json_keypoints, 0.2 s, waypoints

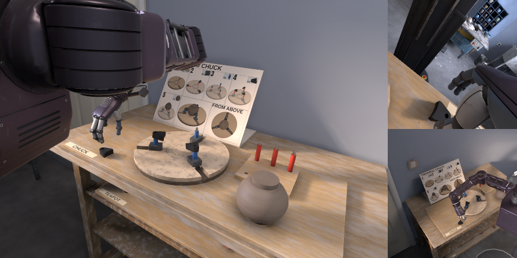R 405 49 922, -1 -1 -100, -93 36 1, 52, tips 12 7 104, 20 72 105, 5 72 105, -8 33 55, -18 33 50. Base. Camera -180 -327 1239, 90 18 -40, 21 -98 5
{"arm": {"points": [405.7, 49.9, 1042.4, 438.4, 35.7, 922.3, 370.9, 62.1, 922.6], "thumb": [12.2, 6.7, 104.4], "index": [20.0, 71.9, 105.5], "middle": [4.9, 71.6, 105.4], "ring": [-8.0, 33.4, 55.2], "little": [-18.3, 33.3, 49.7]}, "base": [0.0, 0.0, 0.000]}

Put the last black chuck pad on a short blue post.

{"arm": {"points": [405.3, 71.8, 1032.0, 439.0, 59.7, 911.8, 370.4, 83.5, 912.1], "thumb": [12.3, 6.6, 104.4], "index": [19.9, 72.5, 105.4], "middle": [4.9, 71.8, 105.4], "ring": [-8.0, 33.4, 55.3], "little": [-18.2, 33.3, 49.8]}, "base": [0.0, -0.2, -0.001]}
